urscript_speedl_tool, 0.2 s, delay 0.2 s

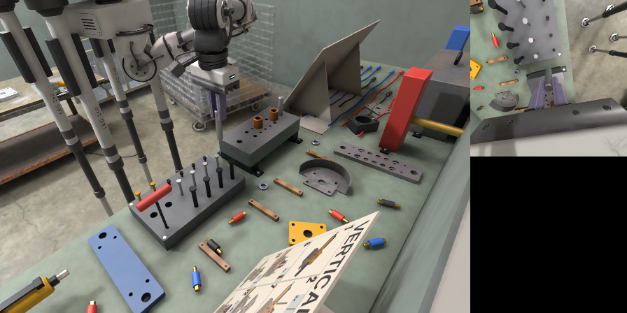R -58 316 572, 0 100 0, -72 0 69, 15. Base. Camera 1343, -3 62 78, 100 5 0

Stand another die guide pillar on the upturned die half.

speedl(in_tool([-0.073, -0.024, 0.053, 0.00, 0.00, 0.00]), a=5)
rq_move(233)
set_base([0.000, 0.000, 0.00])
